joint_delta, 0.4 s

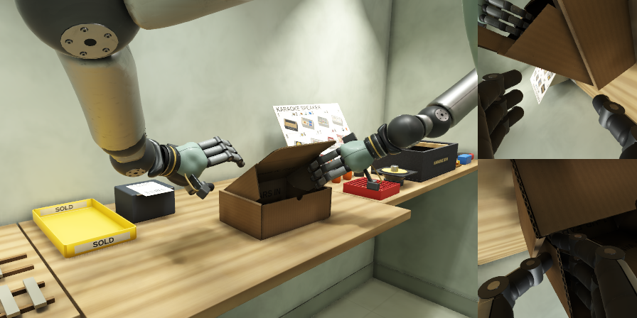R joints 70 53 -118 122 17 -42 3, 539 -95 103, 73 42 -54, -31 91 28, 0, tips 0 -13 143, 23 3 145, 0 3 146, -23 3 145. L joints 65 58 -97 85 -6 43 21, 592 164 143, 22 -93 -29, 51 37 -78, 77, tips 0 49 145, 23 -46 146, 0 -46 146, -23 -46 146. Torso joints 775. Base. Camera -64 597 321, 79 -58 -19, -59 -81 0

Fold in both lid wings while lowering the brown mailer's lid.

R500500500499498502503500t500507498i500496498m500492496r500494497 L481434515457506506508499t500499500i500500500m500500500r500500500 B500500500
